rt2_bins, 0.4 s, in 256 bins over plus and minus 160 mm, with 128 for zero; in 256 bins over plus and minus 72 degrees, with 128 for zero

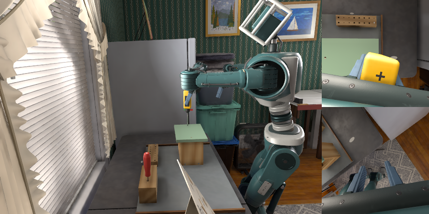R 362 -362 1020, 26 25 -93, 5 -97 -25, 44. L 462 28 1057, 37 8 -93, 21 -98 0, 42. Base. Camera 17 1295 1351, 43 -87 -23, -90 -43 -4

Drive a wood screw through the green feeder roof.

0 128 128 128 128 128 128 153 128 128 143 128 127 130 181 128 128 128
